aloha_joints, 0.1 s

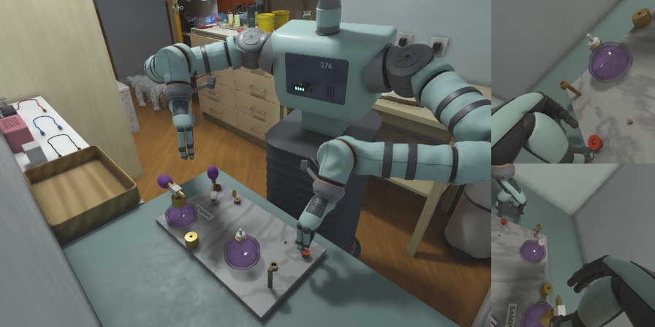R joints 68 61 -41 117 99 -88 52, 494 -131 222, 0 0 -100, 76 65 0, 44, tips 12 11 105, 18 67 105, 4 68 105. L joints 63 64 -68 126 62 -91 110, 467 176 67, 0 0 -100, -100 0 0, 19, tips 13 -17 104, 13 -61 106, 5 -37 62. Torso joints 226. Base. Camera 897 349 591, -65 -51 -57, -59 81 -4
[1.098, 1.113, -1.190, 2.207, 1.087, -1.584, 1.917, 0.24, 0.013, -0.017, 0.104, 0.013, -0.061, 0.106, 0.005, -0.037, 0.062, 1.191, 1.071, -0.711, 2.043, 1.729, -1.538, 0.910, 0.54, 0.012, 0.011, 0.105, 0.018, 0.067, 0.105, 0.004, 0.068, 0.105, 0.226, 0.000, 0.000, 0.000]

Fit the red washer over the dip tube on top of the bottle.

[1.089, 1.106, -1.194, 2.201, 1.071, -1.581, 1.918, 0.24, 0.013, -0.017, 0.104, 0.013, -0.060, 0.105, 0.005, -0.037, 0.062, 1.191, 1.071, -0.710, 2.043, 1.729, -1.538, 0.909, 0.55, 0.012, 0.011, 0.105, 0.018, 0.068, 0.105, 0.003, 0.068, 0.105, 0.226, 0.000, 0.000, 0.000]
